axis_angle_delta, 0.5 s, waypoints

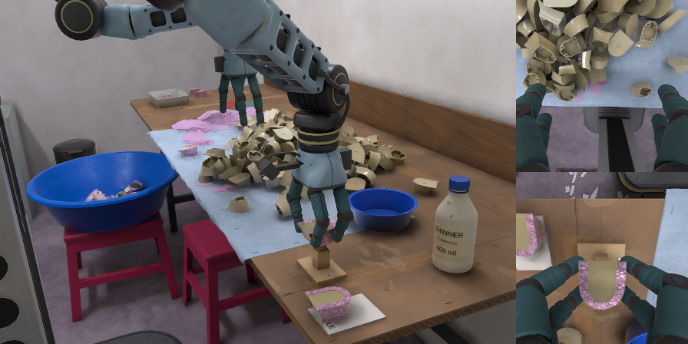R 375 -300 73, -1 1 -100, 1 100 1, 35, tips 19 -25 130, 19 26 131, -19 24 130, -19 -24 130. L 401 90 176, 0 0 -100, 0 -100 0, 112, tips 19 66 131, 19 -66 131, -19 -66 131, -19 66 131. Base. Camera 39 -913 430, 34 87 -35, 92 -38 -5

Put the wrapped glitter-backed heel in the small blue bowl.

right position: 0.7 4.0 2.7; gripper: 2.0; thumb: 0.0 1.2 -0.3; index: 0.0 -1.9 -0.6; middle: 0.0 -1.5 -0.5; ring: 0.0 1.6 -0.5
left position: 0.0 0.0 0.0; rotation: -0.69 -0.73 -0.03 0.1
base: 0.0 0.0 0.0
